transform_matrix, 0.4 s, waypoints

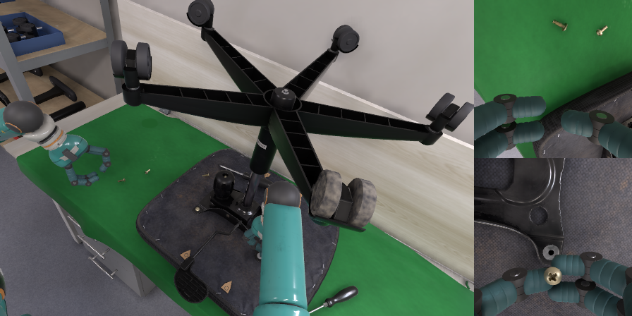R 571 -395 97, 4 -4 -100, 14 -99 4, 0, tips 0 -7 129, 12 7 130, -12 3 129. L 470 94 124, 36 -37 -86, 87 -20 45, 12, tips 0 15 129, 12 -14 130, -12 -14 131. Camera 204 -435 747, 65 30 -69, 54 -83 15
right matrix: 0.989 0.145 0.038 0.571 0.146 -0.989 -0.038 -0.395 0.032 0.043 -0.999 0.097; gripper: 0.000; thumb: 0.000 -0.007 0.129; index: 0.012 0.007 0.130; middle: -0.012 0.003 0.129
left matrix: 0.341 0.869 0.358 0.470 0.906 -0.202 -0.371 0.094 -0.250 0.451 -0.857 0.124; gripper: 0.012; thumb: 0.000 0.015 0.129; index: 0.012 -0.014 0.130; middle: -0.012 -0.014 0.131

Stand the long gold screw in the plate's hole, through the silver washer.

right matrix: 0.986 0.145 0.087 0.572 0.139 -0.988 0.070 -0.393 0.096 -0.057 -0.994 0.089; thumb: 0.000 -0.004 0.127; index: 0.012 0.001 0.127; middle: -0.012 0.002 0.129
left matrix: 0.341 0.869 0.358 0.470 0.906 -0.203 -0.371 0.094 -0.250 0.451 -0.857 0.124; index: 0.012 -0.013 0.131
